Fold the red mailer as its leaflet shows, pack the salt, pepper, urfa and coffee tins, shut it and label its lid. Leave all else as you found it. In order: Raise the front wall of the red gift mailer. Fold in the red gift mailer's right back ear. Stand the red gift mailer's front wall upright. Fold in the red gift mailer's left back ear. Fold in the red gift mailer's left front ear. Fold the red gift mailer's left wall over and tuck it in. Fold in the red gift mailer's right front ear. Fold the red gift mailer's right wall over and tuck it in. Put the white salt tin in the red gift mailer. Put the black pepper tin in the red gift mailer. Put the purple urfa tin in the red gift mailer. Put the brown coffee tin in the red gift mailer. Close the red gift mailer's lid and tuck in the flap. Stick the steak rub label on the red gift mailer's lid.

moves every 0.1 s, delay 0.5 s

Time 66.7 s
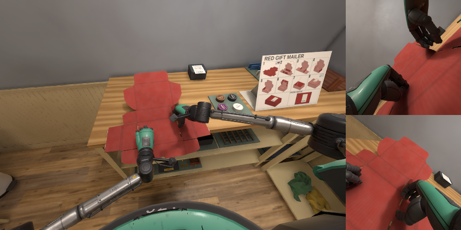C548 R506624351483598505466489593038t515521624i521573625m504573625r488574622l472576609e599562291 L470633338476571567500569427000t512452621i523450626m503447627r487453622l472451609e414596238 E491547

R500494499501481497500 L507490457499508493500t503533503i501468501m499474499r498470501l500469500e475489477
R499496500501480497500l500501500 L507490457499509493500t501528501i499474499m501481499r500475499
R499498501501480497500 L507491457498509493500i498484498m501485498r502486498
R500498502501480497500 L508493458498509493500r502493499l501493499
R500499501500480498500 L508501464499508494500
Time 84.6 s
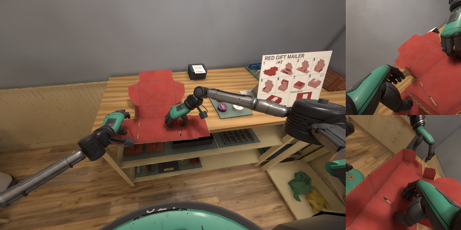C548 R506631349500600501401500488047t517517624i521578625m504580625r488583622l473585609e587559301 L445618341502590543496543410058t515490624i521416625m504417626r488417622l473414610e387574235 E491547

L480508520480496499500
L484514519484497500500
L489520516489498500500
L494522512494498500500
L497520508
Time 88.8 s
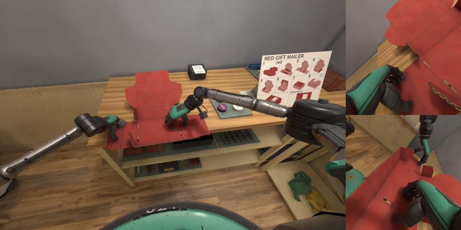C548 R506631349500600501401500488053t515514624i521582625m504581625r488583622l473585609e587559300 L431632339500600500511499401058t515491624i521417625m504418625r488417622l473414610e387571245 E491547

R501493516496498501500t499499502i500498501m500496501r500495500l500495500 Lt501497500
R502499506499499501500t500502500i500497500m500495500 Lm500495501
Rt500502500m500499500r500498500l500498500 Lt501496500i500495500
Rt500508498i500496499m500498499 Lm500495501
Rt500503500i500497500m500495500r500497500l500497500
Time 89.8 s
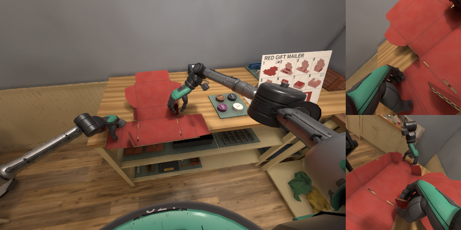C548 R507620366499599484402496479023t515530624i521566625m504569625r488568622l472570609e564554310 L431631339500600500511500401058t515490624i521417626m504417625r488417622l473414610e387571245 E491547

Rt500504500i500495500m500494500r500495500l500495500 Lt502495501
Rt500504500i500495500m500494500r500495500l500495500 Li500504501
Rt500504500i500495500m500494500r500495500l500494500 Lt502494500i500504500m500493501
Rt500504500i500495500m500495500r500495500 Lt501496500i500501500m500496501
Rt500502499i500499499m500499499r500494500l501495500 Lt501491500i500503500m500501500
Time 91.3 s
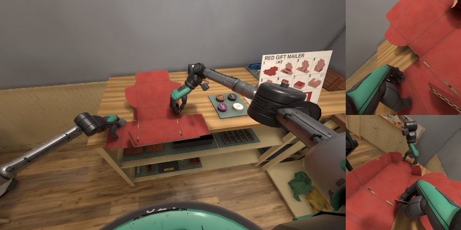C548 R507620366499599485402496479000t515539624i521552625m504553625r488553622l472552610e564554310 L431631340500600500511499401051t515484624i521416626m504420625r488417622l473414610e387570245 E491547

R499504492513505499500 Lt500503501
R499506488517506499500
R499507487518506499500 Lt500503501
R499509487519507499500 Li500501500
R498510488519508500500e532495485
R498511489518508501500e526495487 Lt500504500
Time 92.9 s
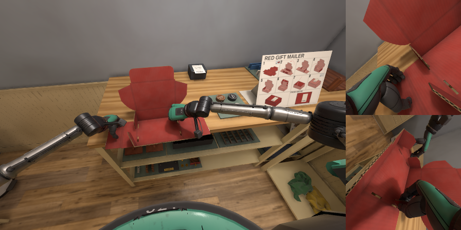C548 R505627355504585552400501505000t515539624i521552625m504553625r487552622l472552609e597556295 L431632340501600500511500401053t515485623i521416625m504418625r488417622l473414610e387571245 E491547

R502515503499501500500
R502515503
R503516503t503515494m500496498r501498499l502499500 L500512498
R503516503 L500507498
L500500498
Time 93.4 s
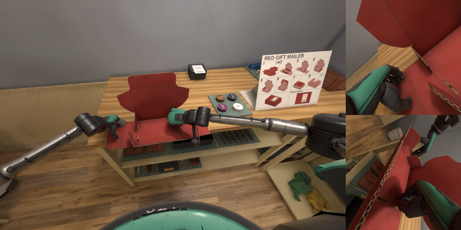C548 R504630355504581559400499508000t514539624i521552625m504553625r487552621l471551609e598562292 L431632340500600500511500401053t515484623i521416625m504418625r488417622l473414610e387571245 E491547

L499491499e495493500
L499484501500500499500e494490500
L498485497503497495500t500502500i500499500m500498500r500498500l500499500
L497493489506495489500t500505500i500496500m500496500r500496500l500497499
L495498484509497485500t500507500i500495500m500494500r500494500l500495499
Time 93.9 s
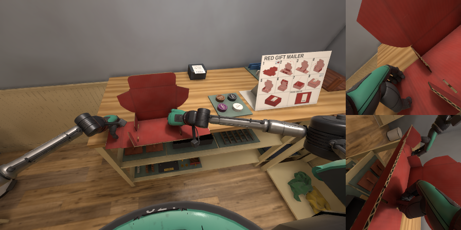C548 R504631355503580559400498508000t513538624i521550624m504551625r488552621l472551609e597564292 L431632340500600499511499401054t515485624i521414625m504417625r488417622l473414610e387571246 E491547

L495499484511501485500i500496500
L496498484512502485500
L496499484511501484500i500499500
L496499484510500483500
L496499485508498483500
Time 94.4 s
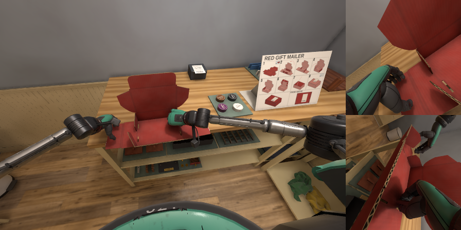C548 R504631355503581559400498508000t513538624i521550624m504551625r488551621l472551609e598564291 L431626336510599505515504401062t515491624i521414625m504414625r487414622l473412609e383567241 E491547

L496500485506496483500
L497500485505494483500
L498500484504493483500
L497500484503491483500
L496501485502489483500
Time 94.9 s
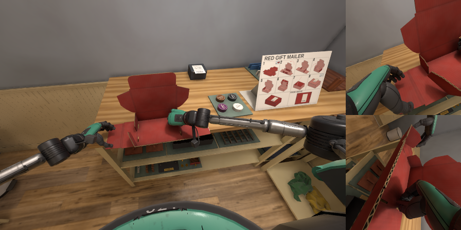C548 R504631355503581559400498508000t513538624i521550624m504551625r488551621l472551609e598564291 L430624327536590524517519403069t515495624i521411625m504411625r487410622l473409608e377557225 E491547

L495502485501487484500
L495504484500487485500
L495506484500487485500
L495509483500486486500
L495512482500486487500
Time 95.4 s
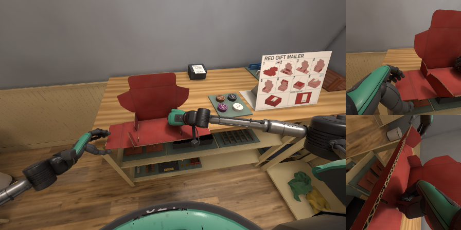C548 R504631355503581559400498508000t513538624i521550624m504551625r488551621l472551609e598564291 L429623318557573537535520408069t515495624i521411625m504411625r487410622l473409608e378557210 E491547

L493522479500489491500
L491530478499493495500
L493524485499496498500
L497511495
hold
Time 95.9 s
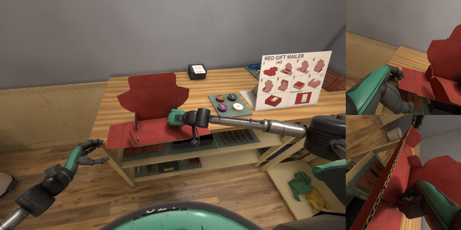C548 R504631355503581559400498508000t513538624i521550624m504551625r488551621l472551609e598564291 L427624309563557552559508420069t515495624i521411625m504411625r487410622l473409608e392568191 E491547

hold
hold
hold
L500500503
hold
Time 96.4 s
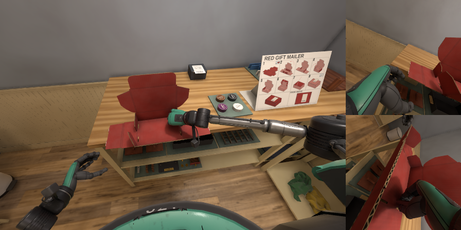C548 R504631355503581559400498508000t513538624i521550624m504551625r488551621l472551609e598564291 L424633301562553558567504426069t515495624i521411625m504411625r487410622l473409608e405574180 E491547

L500500503
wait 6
R504514503 L503512508
L505521513
L509521518
L511513519
L514506520
L513500518500501501500
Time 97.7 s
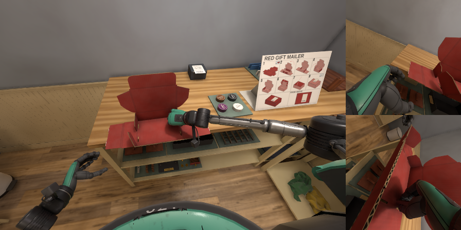C548 R504631355503581559400498508000t513538624i521550624m504551625r488551621l472551609e598564291 L424633302562553558567504425069t515495624i521411625m504411625r487410622l473409608e405574180 E491547

L508488513501504506500
L502478508502507511500
L500475505503508515500
L502478505503508517500e480484504
L505480506503508517500e481486506
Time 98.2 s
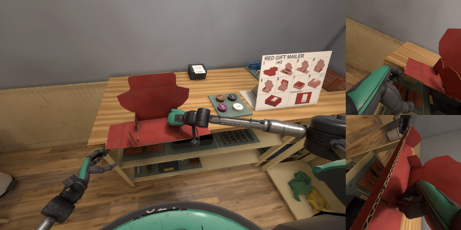C548 R504631355504581559400498508000t513538624i521550624m504551625r488551621l472551609e598564291 L430640310562553558566504425069t515495624i521411625m504411625r487410622l473409608e408582187 E491547

L508481507503507517500
L514481509503506518500
L520480510502503518500i501499500
L523482510502498517500
L525486508501492515500e515520507
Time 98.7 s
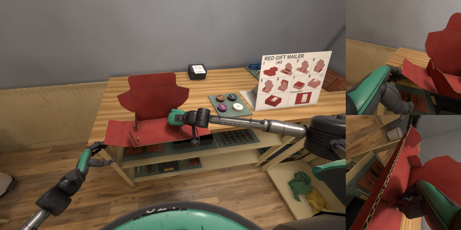C548 R504631355504581559400498509000t513538624i521550624m504551625r488551621l472551609e598564291 L431631312555564554554521419069t515495624i521411625m504411625r487410622l473409608e401578190 E491547

L525491507501487512500e529530503
L523494505501484510500
L523496506500483509500
L524496508499483508500i500501500
L526497514496485506500
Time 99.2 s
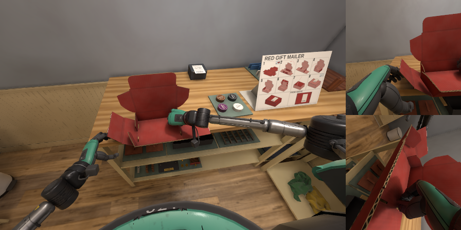C548 R504631355504581559400498509000t514538624i521550624m504551625r488551621l473551609e598564291 L438621315536575555542539418070t515495624i521410625m504411625r487410622l473409608e396576194 E491547

L525497519494488505500
L518498516495494503500
Li502504501
hold
Li505506502
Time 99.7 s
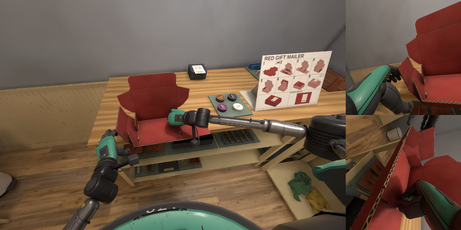C548 R504631355504581559400498509000t514538624i521550624m504551625r488551621l473551609e598564291 L449618318507579561556547432070t515495624i521410625m504411625r487410622l473409608e417593196 E491547

Rt504522492i500496498m501498499 Li506507502
Rt506534484i499489495m501494497r500498499l500499500 Li506508502
Rt508542477i499484492m501492495r500497499 Li505508501
Li505508501
Ri501483491l500499500 Li505507501
Rt508540477r500498499
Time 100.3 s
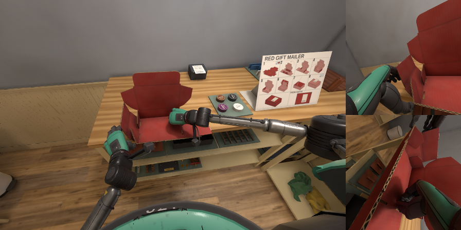C548 R506631357505580560400499509000t513536624i520549623m504550624r488550620l473551609e598563292 L453616322499581558562546436071t515495624i517407625m504411625r487410622l473409608e430600203 E491547

Li505506501
Li505505501
R500515495
L500506502498505501500
L487509497502511499500
